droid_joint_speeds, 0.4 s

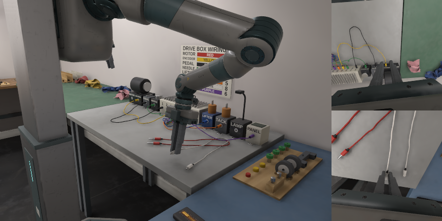R joints 58 61 -112 132 -125 69 77, 262 -306 48, -21 -1 -98, 4 -100 0, 13. L joints 76 91 -84 127 -104 73 -137, 449 498 294, 24 1 -97, -8 100 -1, 22. Torso joints 873. Base. Camera -338 -924 460, 64 72 -28, 75 -66 0

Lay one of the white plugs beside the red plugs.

[-0.18, -0.47, 0.26, 0.03, -0.06, 0.14, 1.31, 1.00, 0.00, 0.00, 0.00, 0.00, 0.00, 0.00, 0.00, 0.83, 0.000, 0.000, 0.000, 0.000]
